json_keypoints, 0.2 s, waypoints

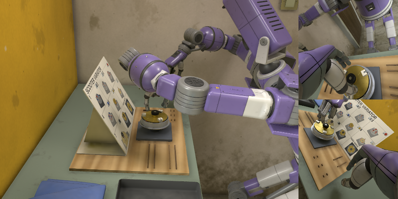R 472 -272 148, 1 1 -100, 82 57 1, 14, tips 15 26 125, 15 67 125, 6 43 75, -10 40 66. L 528 -4 137, 1 0 -100, 80 60 0, 59, tips 15 -10 124, 24 -83 126, 6 -85 126, -10 -40 66. Base. Camera 441 1114 657, 9 -91 -40, -99 -11 2
{"right": {"points": [470.9, -272.3, 268.4, 457.8, -281.4, 148.2, 485.7, -261.9, 148.5], "thumb": [14.7, 26.2, 124.7], "index": [15.2, 66.9, 125.2], "middle": [6.4, 43.5, 74.5], "ring": [-10.0, 40.1, 65.7]}, "left": {"points": [526.8, -3.6, 257.3, 559.1, 19.4, 137.4, 496.1, -27.5, 137.2], "thumb": [15.0, -10.4, 124.2], "index": [23.9, -83.0, 125.6], "middle": [6.3, -84.9, 125.7], "ring": [-10.4, -40.5, 66.1]}, "base": [0.0, 0.0, 0.000]}

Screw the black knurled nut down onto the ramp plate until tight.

{"right": {"points": [471.0, -271.3, 268.4, 457.7, -280.5, 148.3, 485.7, -261.3, 148.5], "thumb": [15.4, 26.3, 124.7], "index": [15.0, 66.9, 126.0], "middle": [6.3, 43.5, 73.8], "ring": [-10.0, 40.1, 65.8]}, "left": {"points": [517.9, 28.1, 271.3, 546.4, 55.0, 151.4, 491.1, 0.4, 151.2], "thumb": [14.9, -10.5, 124.3], "index": [24.0, -82.8, 125.6], "middle": [6.3, -84.0, 125.7], "ring": [-10.4, -40.4, 66.2]}, "base": [0.0, -0.4, 0.000]}
